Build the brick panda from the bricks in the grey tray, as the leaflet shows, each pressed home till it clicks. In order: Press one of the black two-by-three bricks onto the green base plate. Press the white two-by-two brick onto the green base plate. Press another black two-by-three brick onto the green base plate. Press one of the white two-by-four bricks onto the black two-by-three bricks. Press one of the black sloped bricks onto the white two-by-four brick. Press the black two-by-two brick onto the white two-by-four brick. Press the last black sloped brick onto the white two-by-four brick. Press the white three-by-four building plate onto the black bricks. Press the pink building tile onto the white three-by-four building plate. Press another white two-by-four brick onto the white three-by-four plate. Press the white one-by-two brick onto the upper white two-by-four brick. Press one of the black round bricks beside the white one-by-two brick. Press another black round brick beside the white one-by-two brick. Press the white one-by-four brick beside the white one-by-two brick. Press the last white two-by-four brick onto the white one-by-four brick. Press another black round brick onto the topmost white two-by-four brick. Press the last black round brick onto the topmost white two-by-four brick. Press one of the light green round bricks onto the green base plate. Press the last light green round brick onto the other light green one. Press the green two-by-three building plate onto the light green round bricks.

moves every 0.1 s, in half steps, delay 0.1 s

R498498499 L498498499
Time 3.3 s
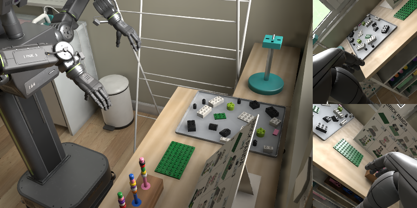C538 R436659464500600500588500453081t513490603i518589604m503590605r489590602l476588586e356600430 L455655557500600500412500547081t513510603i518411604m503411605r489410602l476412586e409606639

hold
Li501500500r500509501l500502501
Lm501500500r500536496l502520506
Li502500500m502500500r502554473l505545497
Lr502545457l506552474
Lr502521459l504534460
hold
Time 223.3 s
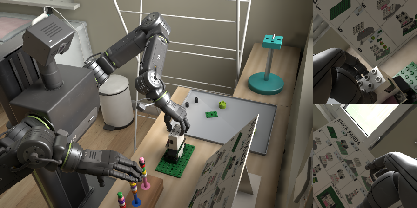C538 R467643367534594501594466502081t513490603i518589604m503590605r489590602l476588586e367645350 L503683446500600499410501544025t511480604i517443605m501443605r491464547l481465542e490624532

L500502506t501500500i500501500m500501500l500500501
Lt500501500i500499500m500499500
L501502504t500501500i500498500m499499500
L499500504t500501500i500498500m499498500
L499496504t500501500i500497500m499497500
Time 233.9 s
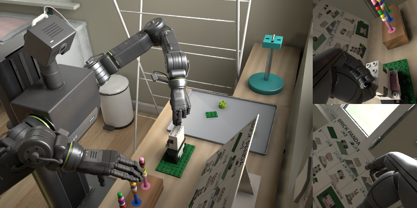C538 R468643367534594501594466502081t513490603i518589604m503590605r489590602l476588586e367645350 L504677453497600498492502600008t512474604i520453605m506452605r492464547l482465543e490637550

L497496501t501487496i499506498m499506497
L498494499501500498500
L498496499
L498500499
L499504502
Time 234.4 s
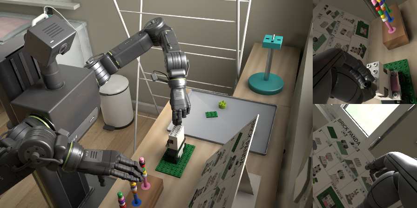C538 R468643367534594501594466502081t513490603i518589604m503590605r489590602l476588586e367645350 L504676453498600498492502600008t512473604i520453605m505452605r492464547l482465543e490637550

L499506502
L499506502
hold
hold
hold
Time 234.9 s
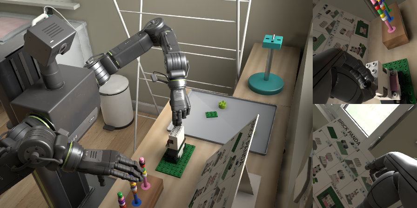C538 R468643367534594501594466502081t513490603i518589604m503590605r489590602l476588586e367645350 L504677453498600498492502600008t512473604i520453605m505452605r492464547l482465543e490637550

L499506502t503481493i497509496m500509495
L499508502t503480493i497510496
L499510502m500510496
L497510501
hold
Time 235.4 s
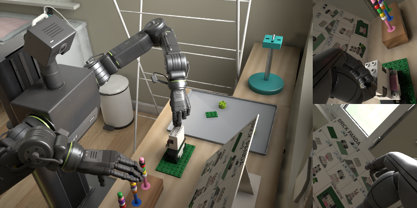C538 R468643367534594501594466502081t513490603i518589604m503590605r489590602l476588586e367645350 L504678453498600498492502600008t512473604i519453605m506452605r492464547l482465543e491637550

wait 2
L499504502t502489497i499505498m499505498
L499502502t500499500i500500501m500501500
Lt500501500i500499500m500499500
L499502502t500502500i500498500m500498500
Lt500502500i500498499m500497500
L499496504t500502500i500497500m500497500
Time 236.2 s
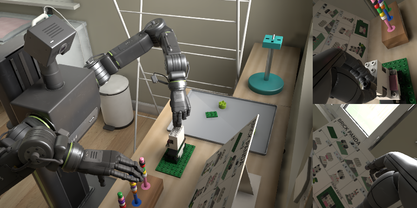C538 R468643367534594501594466502081t513490603i518589604m503590605r489590602l476588586e367645350 L504678452498600498492502600012t512476604i520452605m506451606r492464547l482465543e491637550

L499482504t500507500i500489500m500489500r500500501l500500502
L499466508t500510500i500487500m500487500r500502505l500501503
L505458534t501507500m500490500l500502505e486492523
L512464568t501503500r500501503e477504549
L521482603501502498500r500500502l500500502e467526577
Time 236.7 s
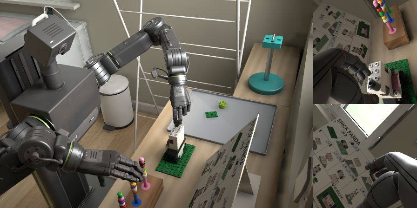C538 R468643367534594501594466502081t513490603i518589604m503590605r489590602l476588586e367645350 L504673455498600498492502600034t512485604i520438605m506438606r492466552l482467547e490637551

L526504626r500500502l501500501e458542591
L527522634503504499500r500501502l501500501
L528534637r500500502
L527542634l500500502
L527548634503504499500r500500501
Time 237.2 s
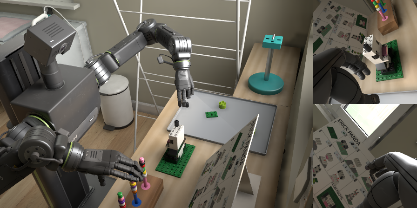C538 R468643367534594501594466502081t513490603i518589604m503590605r489590602l476588586e367645350 L509675478499600498494502600035t513485605i520437605m506437606r492467554l482467549e481645569

L527556630
L525564627503504499500
L522574618504504499500
L520582607
L515584584
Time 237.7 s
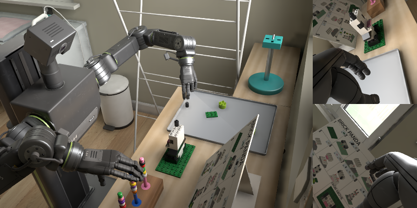C538 R468643367534594501594466502081t513490603i518589604m503590605r489590602l476588586e367645350 L516689508500600499496501600035t513485605i520437605m506437606r492466555l482467550e468658583

L511582559503502499500
L506566532
L502548513
L499526504
hold
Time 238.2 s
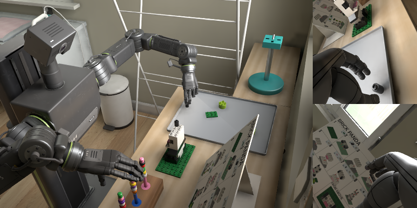C538 R468643367534594501594466502081t513490603i518589604m503590605r489590602l476588586e367645350 L518703518500600500497500600035t513485605i520437605m506437606r492466555l482467550e462663587

hold
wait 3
L499498497
hold
L499498497
hold
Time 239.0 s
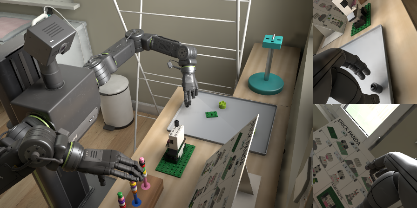C538 R468643367534594501594466502081t513490603i518589604m503590605r489590602l476588586e367645350 L518704517500600500497500600035t513485605i520437605m506437606r492466555l482467550e462663587

hold
L497508501t500495500i500504500m499506500
L497518501
L497526501t500495500i500504500m500506500
L497524501t500496500i500504500m500506500
L497516501t500496500i500504500m500506500
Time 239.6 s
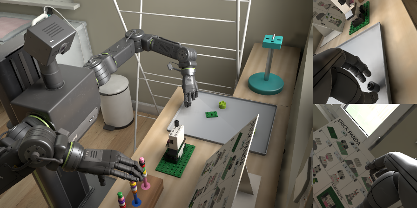C538 R468643367534594501594466502081t513490603i518589604m503590605r489590602l476588586e367645350 L518707517500600500497500600025t513480605i520442605m505443606r492466555l482467550e462663587

Lt500496500i500504500m500506500
Lt500496500i500504500m500506499
Lt500496500i500504500m500506499
Lt500495500i500504500m500506500
L500496500t499500500i500505500m500500499
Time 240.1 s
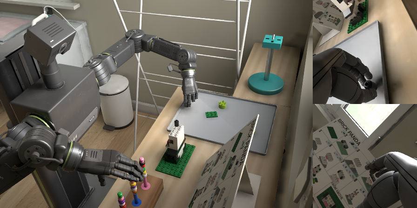C538 R468643367534594501594466502081t513490603i518589604m503590605r489590602l476588586e367645350 L518709518500600500497500600013t513475605i520448605m505452605r492466555l482467550e462663587

L500486500i500505500m500499499
L498472499i500505500
L498458499
L498452499t501492498i500501499m500502499l500500499
L497462501t502488497i499502498m500504499r500500498l500500498
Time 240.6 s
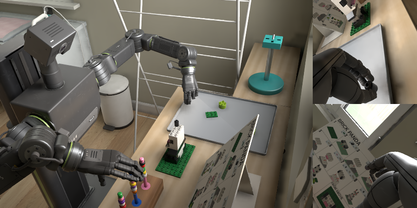C538 R468643367534594501594466502081t513490603i518589604m503590605r489590602l476588586e367645350 L518704517500600500497500600012t512476605i520453606m505451605r492466555l482467550e462663587

Lt502490498i499501499m500503500
Li499504499m500503499r500500497l501500498
Lt501492498i499506498m499504498l501500498
Lm499505498r500500498
L498496499t500491497r500500498l500500498
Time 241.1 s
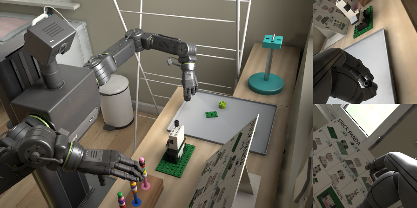C538 R468643367534594501594466502081t513490603i518589604m503590605r489590602l476588586e367645350 L518700517500600500497500600009t513473605i520451606m505451605r492467552l483467548e462662587

L499484497m500504498r500500498l500500498
L498464493r500500498
L493436478
L487414459497498501500r499499498l500499498
L481404432e535464474
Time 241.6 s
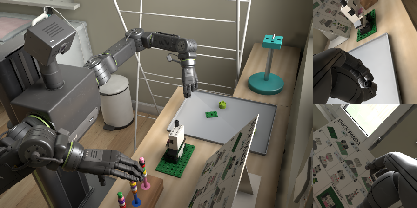C538 R468643367534594501594466502081t513490603i518589604m503590605r489590602l476588586e367645350 L517694515500600500497500600009t512473604i520452605m505452605r492467549l482467545e463662586

L476406411e543450466
L473414395500498500500t501489497i499506498m500504498r500499499l500499499e551444458
L468424385497496501500t501491497i499505498
L466436378t501490497i499506498r500499499
L466446374t501488497m500505498r500499499
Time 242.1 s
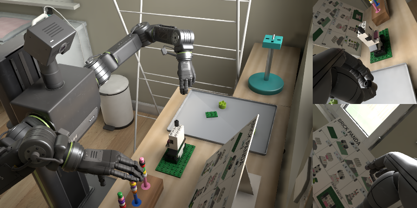C538 R468643367534594501594466502081t513490603i518589604m503590605r489590602l476588586e367645350 L512675495499600499495501600009t512473604i520452605m505452604r492465548l482465543e473652579

L464456371497498501500t502487496i498507497e554440425
L465462369497496501500m500506497r500499500e550438418
L464470367e546438410
L465480365496496501500i499507498e542442403
L465492365e537448399
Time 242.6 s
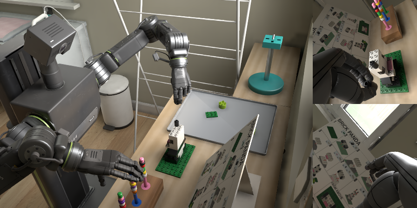C538 R468643367534594501594466502081t513490603i518589604m503590605r489590602l476588586e367645350 L505666467498600499493501600009t513473604i520452605m505452605r492464547l482465543e484639563

L466506372496498501500
L472524393
L478540418
L487544453
L495540479
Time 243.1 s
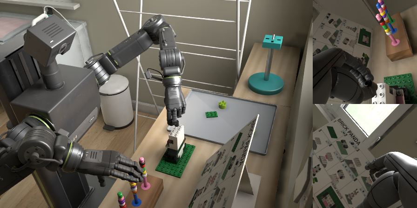C538 R468643367534594501594466502081t513490603i518589604m503590605r489590602l476588586e367645350 L499670443498600498492502600008t513473604i520452605m506452605r492464547l482465543e491631543

L499528497t500490497m499505498
L499520502t500492498i498505498m499504498
hold
Lm500504498
hold
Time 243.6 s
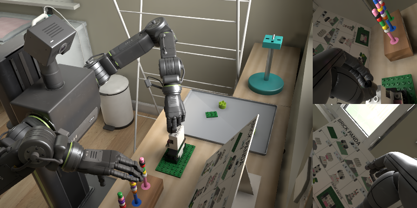C538 R468643367534594501594466502081t513490603i518589604m503590605r489590602l476588586e367645350 L499675442498600497492503600009t512473605i519452605m505452604r492464547l482465543e492633541

hold
hold
hold
L499500504
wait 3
L499500504503498503500
L499502502504500506500
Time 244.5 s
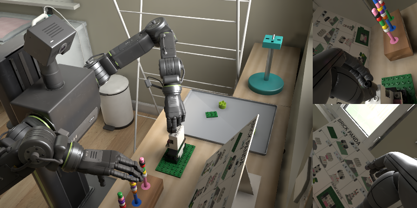C538 R468643367534594501594466502081t513490603i518589604m503590605r489590602l476588586e367645350 L499675442498600497492503600009t512474605i519452605m505452604r492464547l482465543e492633541

L499504502504500506500
L499506502
L499506502502500501500
L497506501e499494497
L497506501
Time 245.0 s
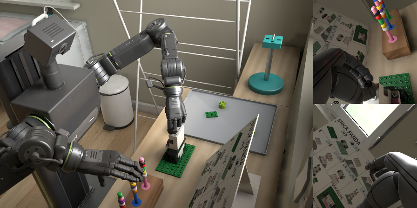C538 R468643367534594501594466502081t513490603i518589604m503590605r489590602l476588586e367645350 L499677442495600499492500600009t512474605i519452605m505452604r492464547l482465543e493633540

L497506501
hold
Lt501489497
Lt501487496i500506498m500505498
Lt501486496
